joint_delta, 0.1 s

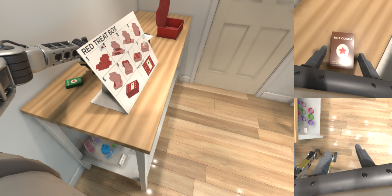R joints 130 57 -102 127 -75 89 -137, 367 -201 310, 27 0 -96, 41 -91 12, 60. L joints 68 52 -87 44 -105 38 -154, 609 555 29, 52 24 -82, 42 -91 0, 78. Torso joints 463. Base. Head 24 47. Camera 113 32 486, 62 28 -73, 41 -91 0

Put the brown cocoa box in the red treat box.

L489488502480506488492500 B500500500
